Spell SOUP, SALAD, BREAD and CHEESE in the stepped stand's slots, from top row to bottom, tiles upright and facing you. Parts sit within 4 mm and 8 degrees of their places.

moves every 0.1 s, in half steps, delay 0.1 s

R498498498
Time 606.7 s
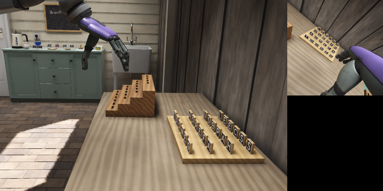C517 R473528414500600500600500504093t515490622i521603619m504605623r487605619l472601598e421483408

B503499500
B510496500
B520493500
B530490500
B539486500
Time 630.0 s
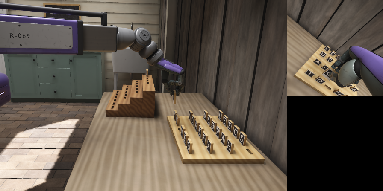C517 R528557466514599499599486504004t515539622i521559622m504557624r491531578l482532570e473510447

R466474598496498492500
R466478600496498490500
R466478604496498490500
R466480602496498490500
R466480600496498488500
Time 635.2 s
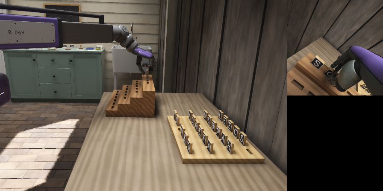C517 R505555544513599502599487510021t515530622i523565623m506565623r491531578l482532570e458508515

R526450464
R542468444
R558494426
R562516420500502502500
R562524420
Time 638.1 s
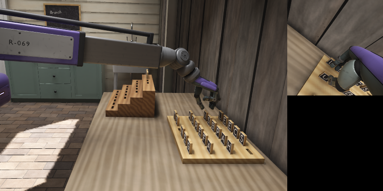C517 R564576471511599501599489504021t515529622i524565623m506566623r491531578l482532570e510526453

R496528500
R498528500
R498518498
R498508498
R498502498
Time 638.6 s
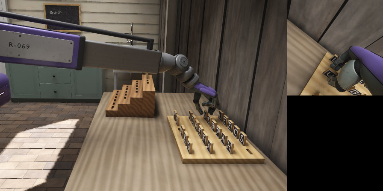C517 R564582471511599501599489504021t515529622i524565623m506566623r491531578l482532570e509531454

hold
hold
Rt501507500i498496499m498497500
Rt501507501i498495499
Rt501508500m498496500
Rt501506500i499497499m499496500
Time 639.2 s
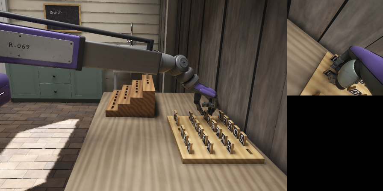C517 R564582471511599501599489504011t516536622i522561622m504563623r491531578l482532570e509531454

Ri499497499
Rt500502500i500497499m500496500
Rt500503499i500497499
Rt500505498i500497499m500496500
Rt500508497i500497499
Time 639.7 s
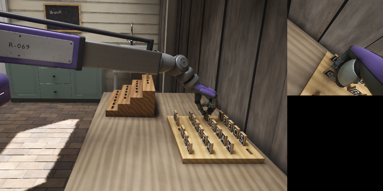C517 R564582471511599501599489504005t516538622i521559621m504559624r491531578l482532570e509531454

Rt500509497m501496500
Rt500510497m501495499
Rt499511496m501493497
R498494498
R498480498
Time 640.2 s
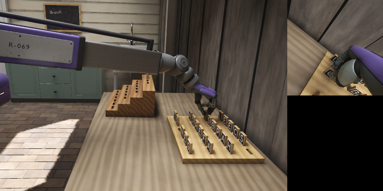C517 R564582471511599501599489504004t516540622i522559622m504558624r491531578l482532570e509531454

R496462500t497501499
R486440512
R472424526i499497499
R450430546498500498500t498505498i499497499
R434444562498500496500t498509497i499497499
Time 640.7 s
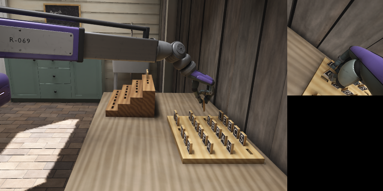C517 R558567477511599500599489504005t514537623i521557621m505555623r491531578l482532570e504518459

R426458572496498492500t499512496
R424466574496498490500
R422470574494498490500
R420468576494498488500t499504499i501497500
R422470574494498488500t499506499
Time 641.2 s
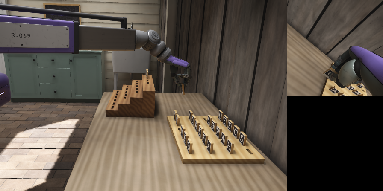C517 R538558497521598496598480506004t513538622i521558621m505556624r491531578l482532570e482513477

R422470574494498488500t500508498
R422470576496498488500t501511496i501497499
R424470574496500490500t501512495i500497499
R424472574496500492500
R424474574496498494500
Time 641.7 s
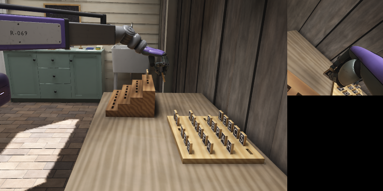C517 R517550518531595491595470508004t514539622i522558622m505557624r491531578l482532570e461510496

R426484570498498496500
R432496564
R456514542
R478524522
R492518506
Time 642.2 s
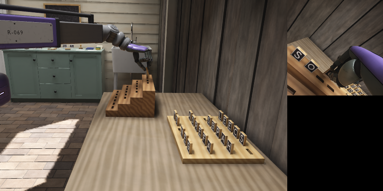C517 R503551532533594490594468509004t514539622i522558622m505557624r491531578l482532570e448511509

hold
hold
hold
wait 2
R502498498
hold
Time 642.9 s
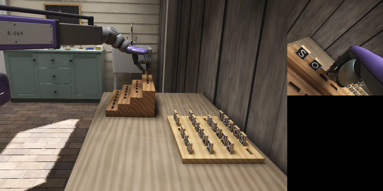C517 R503552533532594491594468509004t514539622i522558622m505557624r491531578l482532570e448512509

hold
hold
R502502498504498504500
R502508498506494510500
R500508500
R498504500
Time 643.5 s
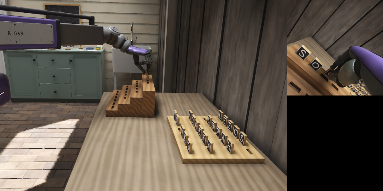C517 R503554533528596494596472510004t514539622i522558622m505557624r491531578l482532570e450512507

R498502500
R496500502
R494498502
R494500502502500502500
R504502498506502514500
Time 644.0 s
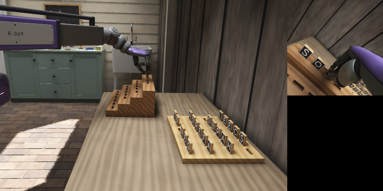C517 R502554534528596494596473510004t514539622i522558622m505557624r491531578l482532570e449512508

R516504492512502526500
R520510488516502530500
R518514486516502528500
R512506490510500516500
hold
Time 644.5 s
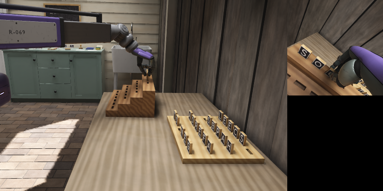C517 R506557532506600505600494507004t513539622i522558622m505557624r491531578l482532570e461508503

hold
hold
Rt498493500i500503501m500504500
Rt499493499i499503500
Ri499503500
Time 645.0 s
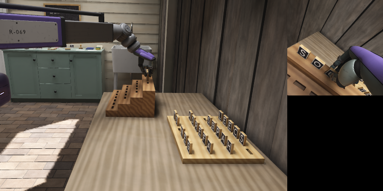C517 R506557532506600505600494507008t513537622i522560622m505559624r491531578l482532570e461508503

Rt499491500i500503501m500504500
Rt499496500
Rt499499500i500501500
Rm500501499
hold
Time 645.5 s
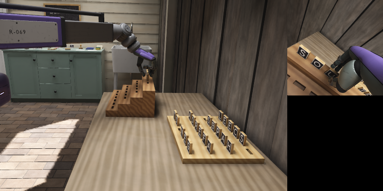C517 R506557532506600505600494507019t511529621i521563623m505564624r491531578l482532570e461508503

Rt500501500i500499500
Ri500498500
Ri500499500
Ri500501500
R498494498t504499501i502504501m502502500
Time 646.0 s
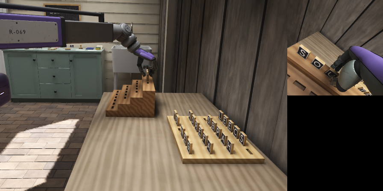C517 R506557532506600505600494507018t511531621i521562623m505564623r491531578l482532570e461508503

R498480498
R502466494i502502500m501501500
R518460470
R534462442
R546482420
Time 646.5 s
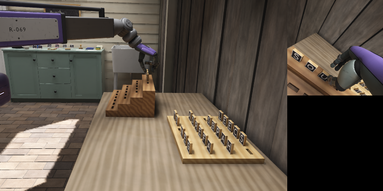C517 R510549526506600505600494507021t515529622i524566623m506566623r491531578l482532570e464502497

R552506410
R554520406
R556522406498502498500
R556522406
R554522408498502498500
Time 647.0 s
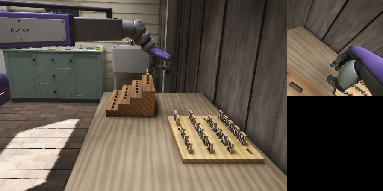C517 R525554501506600505600493507021t515529622i524566623m506566623r491531578l482532570e476506476

R554522406498502498500
R554522406498502498500
R554522408496502496500
R554522408
R552522408498502496500
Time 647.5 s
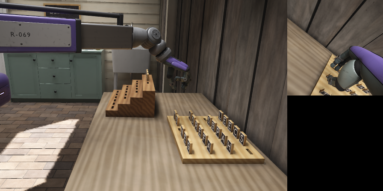C517 R540561476508600502600492506021t515529622i524566623m506566623r491531578l482532570e487512455

R554522406498502496500
R554520408498502498500
R554522408498502498500
R554522406498502498500
R554522406
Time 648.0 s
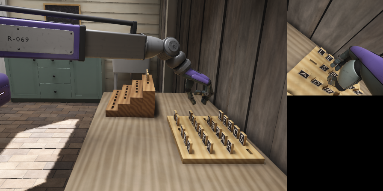C517 R555567451510599501599490504021t515529622i524566623m506566623r491531578l482532570e500518435

R550524412
R544526420
R532526444
R518524468
R504516486
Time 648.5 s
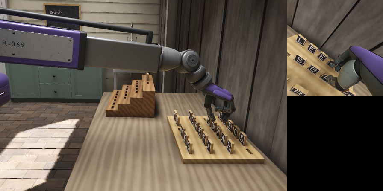C517 R566576434510599501599490504021t515529622i524566623m506566623r491531578l482532570e509524421

hold
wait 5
R498496498
hold
hold
hold
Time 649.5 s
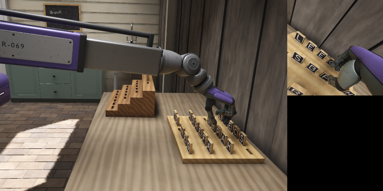C517 R566576434510599500599490504021t515529622i524566623m506566623r491531578l482532570e509525421

R498514498
R498528498
R498528498
R498520498
R498510498
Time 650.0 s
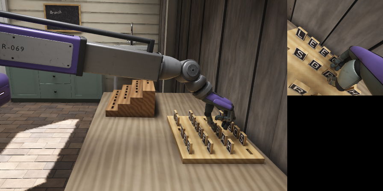C517 R566582434510599500599490504021t515529622i524566623m506566623r491531578l482532570e509530421

hold
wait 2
Rt500509500i498497500m498497500
hold
Rt501508500i498497500m498496501
Ri499496499m499496500
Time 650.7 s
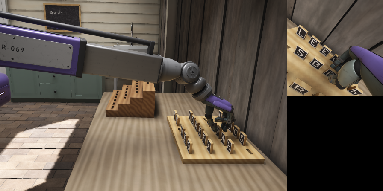C517 R566582434510599500599490504011t515537622i522563623m504563623r491531578l482532570e509531421

Ri500495499
Ri500496499m500496500
Rt500502499i500497499
Rt500504498i500497499m500496500
Ri499497499m501496499
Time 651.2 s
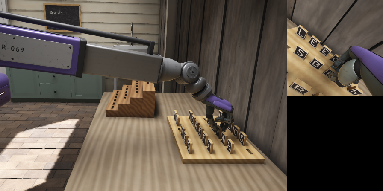C517 R566582434510599500599490504006t516538623i522559622m504559624r491531578l482532570e509531421

Rt499506498m501495499
Rt499508497i499497499m501494498
Rt500509496m500493497
R500494500t500511496i501497499m500493497
R500482500
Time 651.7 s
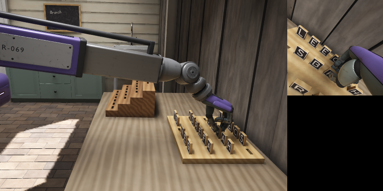C517 R566582434510599500599490504004t515539622i521558621m504557624r491531578l482532570e509530421

R496464500
R490438506
R482420518
R468422540500500498500
R454434562498500496500
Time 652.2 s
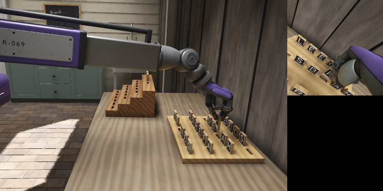C517 R563568437511599500599489504004t516539622i522559622m504557624r491531578l482532570e505517425

R442450576498500496500
R438464582498500494500
R438476584498498492500
R436480584496498492500
R434482584496498492500
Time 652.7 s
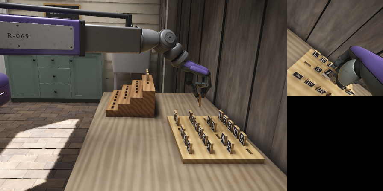C517 R548558459516599498599484505004t516539622i522559622m504557624r491531578l482532570e488511444

R434482586496498490500
R436484586496498490500
R436484586496500490500
R434484586496500490500
R434482586496498490500
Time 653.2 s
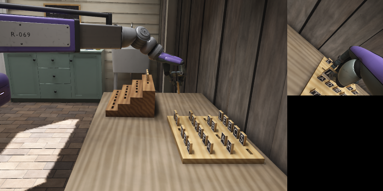C517 R531553482526596494597475506004t516539622i522559622m504557624r491531578l482532570e470511465

R436482586496498492500
R436484584498498494500
R436484584498500496500
R436484584498500496500
R440490582
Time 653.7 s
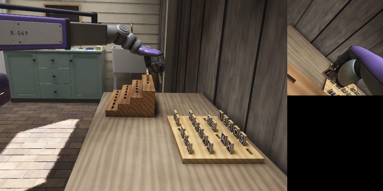C517 R513549506532594490595468508004t516539622i522559622m504557624r491531578l482532570e454509486

R446500572
R462514550
R480522526
R494516508
R498504500
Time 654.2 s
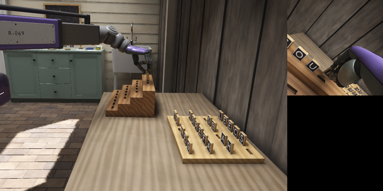C517 R503552520533594490594468508004t516539622i522559622m504557624r491531578l482532570e447512497

hold
hold
R500498498
hold
hold
R500498498
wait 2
R500504498496492500500
R500510498492486498500
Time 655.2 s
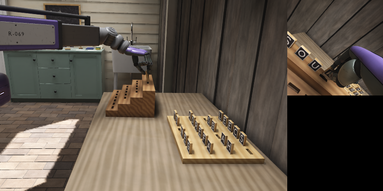C517 R503552520533594490594468509004t516539622i522559622m504557624r491531578l482532570e447512497

R500508498494490498500
R498504498498496500500
R496502500
R496502500
R494500502
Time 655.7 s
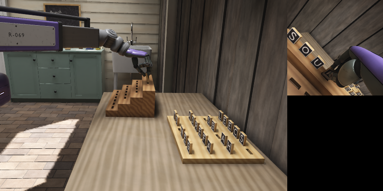C517 R503554520534593489593468516004t516539622i522559622m504557624r491531578l482532570e447514496

R496500502500500502500
R504502498506502514500
R516504492512502526500
R520508488516502530500
R518510486516502526500
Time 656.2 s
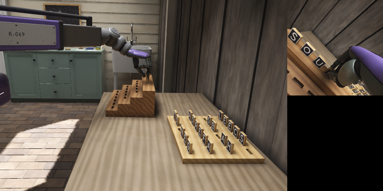C517 R504556520522597494597479514004t516539622i522559622m504556624r491531578l482532570e454511494

R510506490510500516500
R502500496504500506500
R500498498
hold
Rt497492500i500503500m500504500
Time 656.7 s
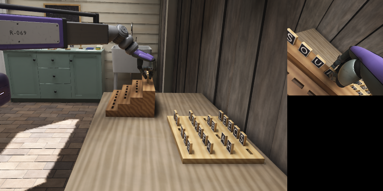C517 R506557519512599500599488512004t516539622i522559622m504556624r491531578l482532570e458510491

Rt498493499
Rt499493499i499503500
Rt499493500i500505501m500504500
Rt499497500i499499500
Ri500497500m500504500
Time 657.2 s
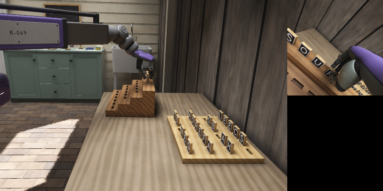C517 R506557519512599500599488512019t513529621i521564622m504562624r491531578l482532570e458510491

Rt499501500m500502499
Ri500498500
hold
Ri500501500
hold
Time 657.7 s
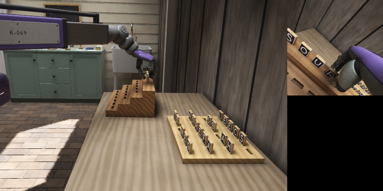C517 R506557519512599500599488512017t513530621i521560622m504564623r491531578l482532570e458510491

hold
Ri500499500
Rt502499500i500500501m501500500
R498488498i502505501m502501500
R500474498
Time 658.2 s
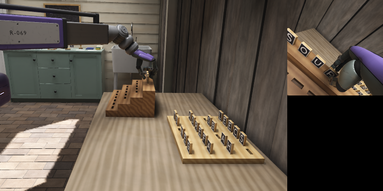C517 R506557519512599500599488512018t513530621i521561622m504564623r491531578l482532570e458509491

R512460486i502503500
R530450466m501501500
R550466446
R564494432
R570518426500502500500
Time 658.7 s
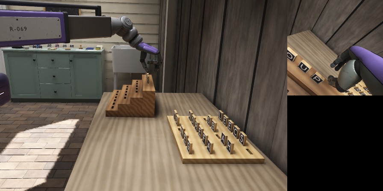C517 R514548511512599500599488512021t514529621i524565623m506566623r491531578l482532570e466503483

R572528424500504500500
R572528424502504500500
R570528424502504500500
R570530424500506500500
R570530426500506500500
